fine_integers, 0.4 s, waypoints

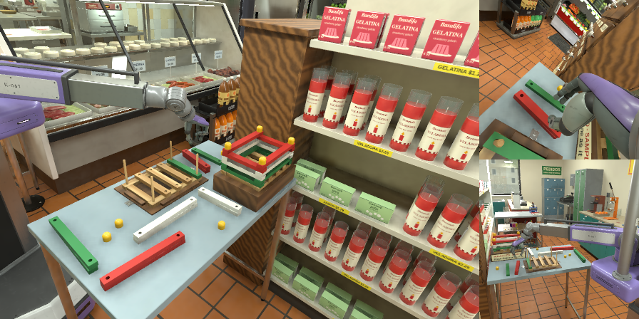R 665 438 122, -1 0 -100, 24 97 0, 33, tips 15 23 122, 24 71 123, 6 72 123, -9 31 78, -19 32 70. Base. Camera 1197 -479 656, -29 81 -50, 92 39 9
66546,43770,12213,-3763,-31131,-48,3301,1487,2348,12187,2363,7124,12323,587,7175,12282,-878,3130,7829,-1868,3225,7039,0,0,0

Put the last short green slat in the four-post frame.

68048,51558,7813,-3790,-31015,-168,3365,1502,2320,12190,2366,7118,12323,583,7125,12273,-880,3114,7793,-1832,3248,7083,-2,5,-1
